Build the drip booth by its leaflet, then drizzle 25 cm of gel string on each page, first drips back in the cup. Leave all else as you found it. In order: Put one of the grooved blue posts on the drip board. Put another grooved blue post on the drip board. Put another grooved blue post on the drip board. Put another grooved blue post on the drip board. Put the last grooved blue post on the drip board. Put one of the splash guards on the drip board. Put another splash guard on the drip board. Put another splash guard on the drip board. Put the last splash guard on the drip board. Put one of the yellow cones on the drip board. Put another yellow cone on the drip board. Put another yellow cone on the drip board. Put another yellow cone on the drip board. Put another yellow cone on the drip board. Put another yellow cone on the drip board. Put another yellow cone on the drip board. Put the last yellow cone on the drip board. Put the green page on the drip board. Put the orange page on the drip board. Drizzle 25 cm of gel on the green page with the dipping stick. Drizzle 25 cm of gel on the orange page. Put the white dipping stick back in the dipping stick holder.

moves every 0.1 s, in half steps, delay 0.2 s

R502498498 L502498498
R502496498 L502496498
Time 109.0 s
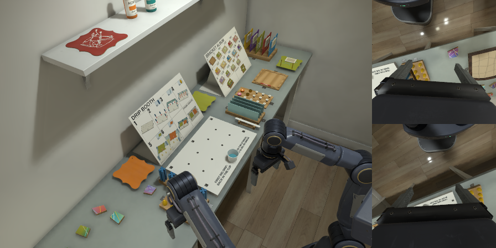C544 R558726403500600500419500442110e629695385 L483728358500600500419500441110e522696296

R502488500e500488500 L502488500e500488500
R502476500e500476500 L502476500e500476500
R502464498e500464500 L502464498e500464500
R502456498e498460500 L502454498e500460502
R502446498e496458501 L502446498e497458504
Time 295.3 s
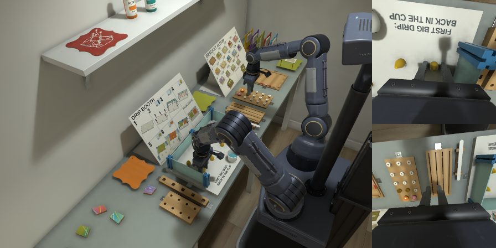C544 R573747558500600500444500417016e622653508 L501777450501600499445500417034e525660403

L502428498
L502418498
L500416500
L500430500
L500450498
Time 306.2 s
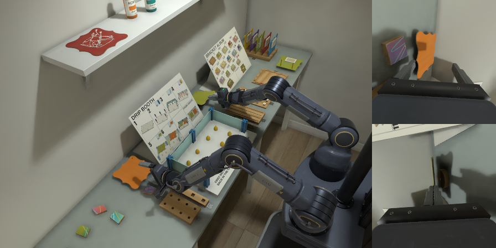C544 R517762575421532552527595482001e586688490 L433764443422534553472406519095e529684399

R552406463506500511500
R570438447505500507500
R584468437
R586490423
R579498414
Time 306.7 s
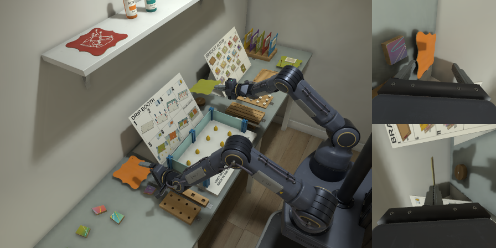C544 R529741566420523555519597487001e596670481 L433764443422534553472406519095e529684399

R557500401
R530502393
R500502387
R478502388
R465502390
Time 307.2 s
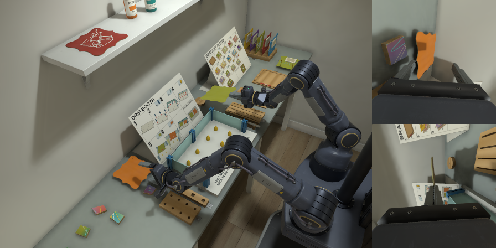C544 R544740541420523555519597487001e602660466 L433764443422534553472406519095e529684399

R463500392
R461500389
R461500391
R459500389
R461500389
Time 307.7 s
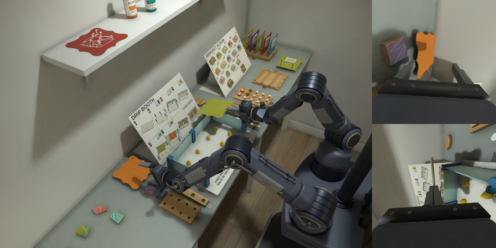C544 R534741513420523555519597487001e601661442 L433764443422534553472406519095e529684399

R463500390
R461500391500500502500
R461500393
R461500389
R465502394
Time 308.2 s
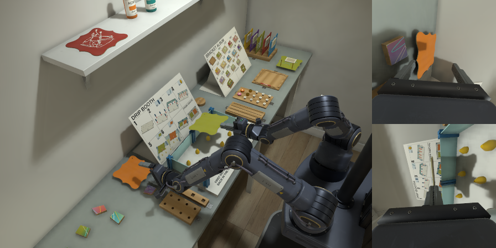C544 R523741485419523555519597487001e606668414 L433764443422534553472406519095e529684399

R463506396
R470518415e520560428
R479532436
R490544460
R495548479
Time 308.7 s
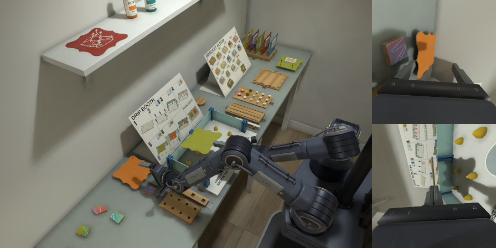C544 R514744459419523555519597487001e612683393 L433764443422534553472406519095e529684399

R499548492
R500546498
R502534500
R502520500
R502510500
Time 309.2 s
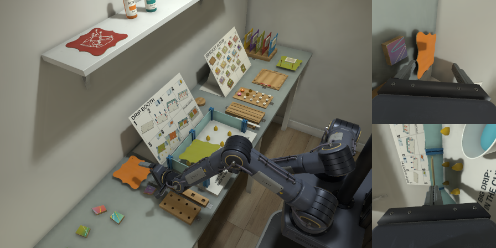C544 R512757455419523555519597487001e608692390 L433764443422534553472406519095e529684399

R504508501
hold
R502500500
hold
hold
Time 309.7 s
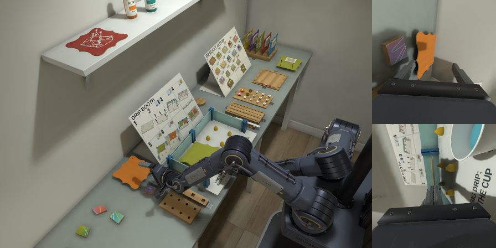C544 R512760455419523555519597487001e607693390 L433764443422534553472406519095e529684399

hold
R504498501
R504500501
R506508501502498502500
R508514501
R508516503502498502500
R508514503500498502514
hold
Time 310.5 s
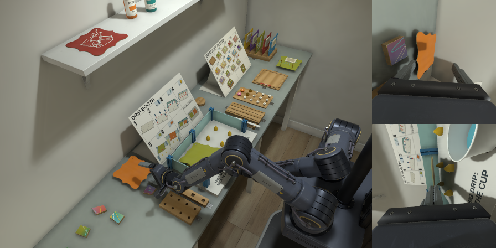C544 R513762455419522554518598488001e606695390 L433764443422534553472406519095e529684399

hold
hold
hold
hold
R502498500500500500517
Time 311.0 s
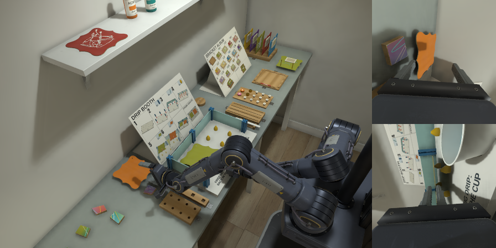C544 R513763455418521553518598488015e606695390 L433764443422534553472406519095e529684399

hold
hold
hold
R502498500500500500518
hold
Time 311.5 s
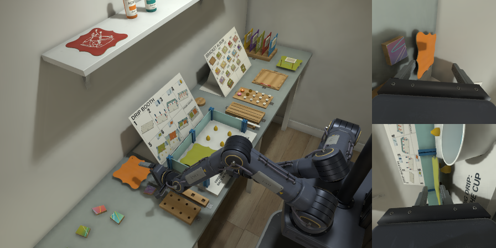C544 R513763455418521553518598488032e606695390 L433764443422534553472406519095e529684399

hold
hold
R504498501500500500520
hold
hold
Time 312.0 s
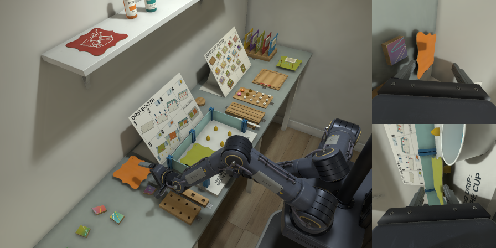C544 R513763455418521553518598488057e606695390 L433764443422534553472406519095e529684399

R502500500
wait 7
R504498503
hold
hold
R502498500
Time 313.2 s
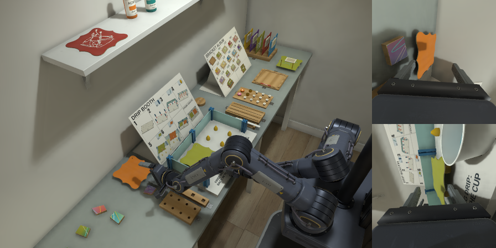C544 R513763455418522553518598488070e606695390 L433764443422534553472406519095e529684399

hold
R513498492 L499506504
R531498482 L494518511
R538488477 L490522515500498500500
R535472479e533470495 L484512516
R524444487e528438518 L482502516
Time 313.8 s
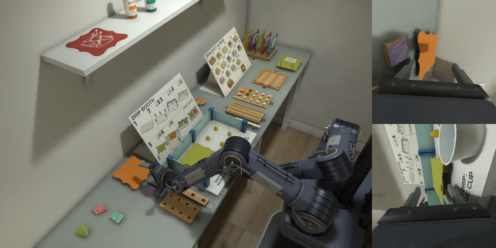C544 R518763452418522553518598488070e610694388 L431767445422534552471406519095e527688401

R511416495500500500462e529414537 L480498515500500502460
R508408511496502501500e530412547 L488500510500500500460
R514416528492506503500e529416553 L498498502500500500460
R524444546484512502500e513422566 L507496497500500500460
R532474561473518502500e500436569 L508496497500500500460
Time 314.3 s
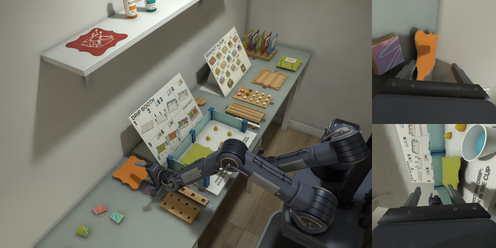C544 R522744453419523554517597485054e618674397 L427768448422534552471406519078e526691402

R536492572469522504500e497450562 L508496497500500500460
R538498574469522504500 L509498495500500502460
R540498574469522504500 L509496495500500502460
R543498577467522503500 L508498497500500500460
R545500579467522503500 L506496499500500500472
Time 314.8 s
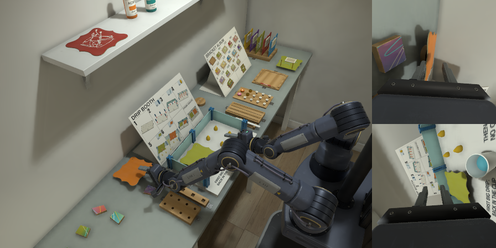C544 R531741470428536560510590458032e619660413 L429768446422534552472406519028e527690402

R549502580467522503500
R544504571469522504500
R538504556469522504500
R536506548469522504500
R538506546467522503500
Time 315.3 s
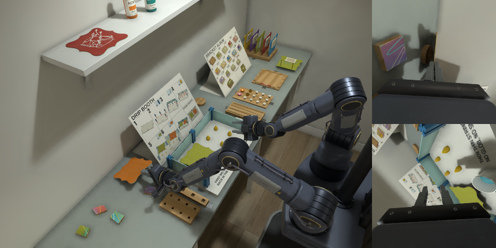C544 R541741489439551561496574433032e622651431 L429768446422534552472406519001e527690402

R539508550467522503500
R539508550467522503500
R541508550467522503500e518484555
R541506550467522503500e528482583
R543508551469522504500e540482603
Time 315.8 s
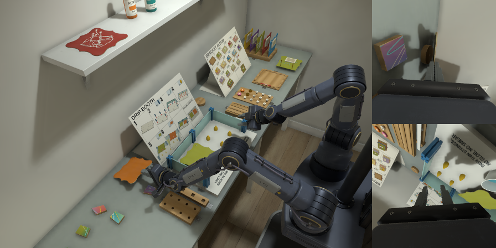C544 R551743502449567554479551417032e627647442 L429768446422534552472406519001e527690402

R543510551469522504500e547490610
R543510549467522503500e551496608
R543508549467522503500e552504598
R542506548469520504500e549508582
R542508546467520503500
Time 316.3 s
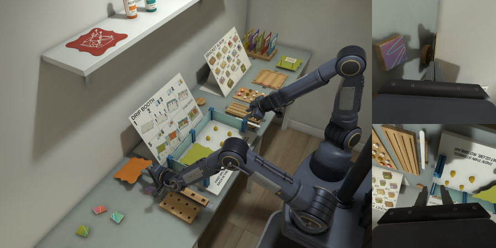C544 R561746515456579543460525412032e640645468 L430768446422534552472406519001e527690402

R535508537469520504500
R526510528469520502500e524512546
R521518523478516501500e508512540
R521532523e495512532
R516546516498502502500e480512527
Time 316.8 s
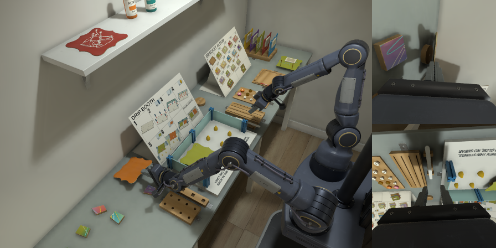C544 R569749524460587528445501417032e648648482 L430768446422534552472406519001e527690402

R509552507e470514526
R504550501
R502544498
R502532498500500500500
R502520498e484508514
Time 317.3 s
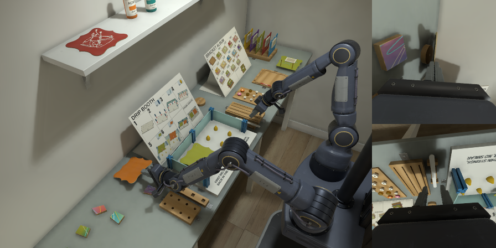C544 R571761527459587527444500417032e641651488 L430768446422534552472406519001e527690402

R502512498
R502508500
R500504500
hold
hold
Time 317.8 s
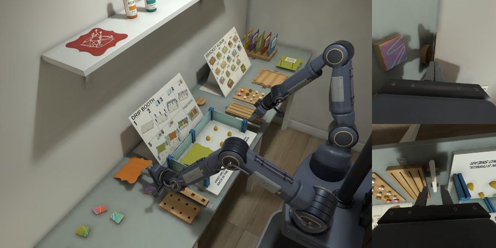C544 R571765527459587527444500417032e638652490 L430768446422534552472406519001e527690402

hold
hold
hold
R501498496
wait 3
L505474497502500502500
L509446493503500507500
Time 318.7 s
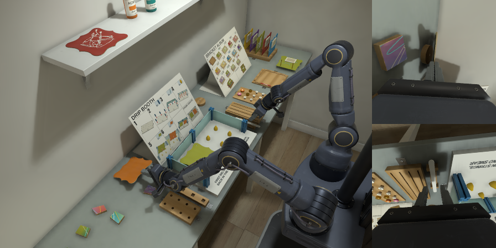C544 R571765526459587527444500417032e638652489 L430768446422534552472406519001e527690402

L516412490507500509500
L522398487508500511500
L540398477508500511500
L559416466507502509500
L580446453503502507500
